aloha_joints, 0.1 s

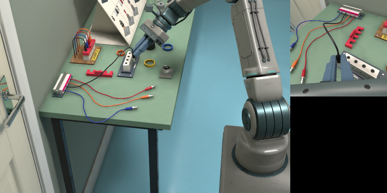R joints 71 40 20 92 46 64 62, 498 -355 88, 62 51 -60, 61 -79 -5, 8. Torso joints 421. Base. Camera 200 1034 1066, 15 -75 -64, -99 -17 -3
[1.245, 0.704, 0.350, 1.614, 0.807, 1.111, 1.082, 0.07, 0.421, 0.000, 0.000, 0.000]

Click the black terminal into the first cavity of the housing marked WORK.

[1.279, 0.761, 0.375, 1.571, 0.837, 1.153, 1.018, 0.00, 0.421, 0.000, 0.000, 0.001]
